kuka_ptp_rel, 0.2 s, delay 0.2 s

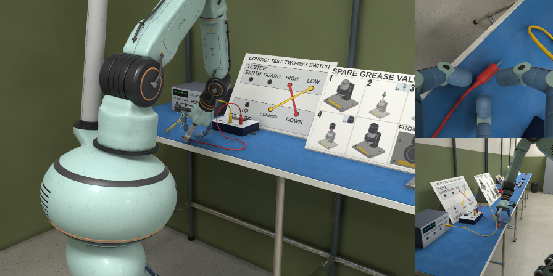R joints -34 38 118 76 30 -88, 275 375 21, -20 54 -82, 69 67 28, 30, tips 0 -23 132, 20 12 133, -20 11 132. Torso joints 265. Base. Camera -330 -1081 513, 40 86 -30, 91 -42 0

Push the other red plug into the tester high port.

PTP_REL {A1 0.00, A2 0.20, A3 -0.11, A4 0.13, A5 -0.02, A6 -0.15}
